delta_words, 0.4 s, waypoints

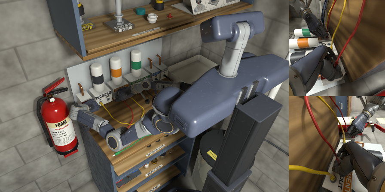R -147 970 1123, -44 68 58, -80 0 -60, 7, tips 17 31 107, 18 63 108, 7 43 74, -10 40 66, -22 40 59. L -323 971 1009, -41 69 60, -83 0 -56, 14, tips 18 -26 107, 17 -66 107, 6 -43 70, -10 -40 62, -22 -40 55. Base. Camera 1040, 1 65 76, 100 -1 0

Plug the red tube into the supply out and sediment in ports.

R right 1 tipaway 0 close 1t500500500i500500500m500500500l501499501 L right 1 up 1 close 1t499500500i500500500m500500504r500500503l500501504 B500500500
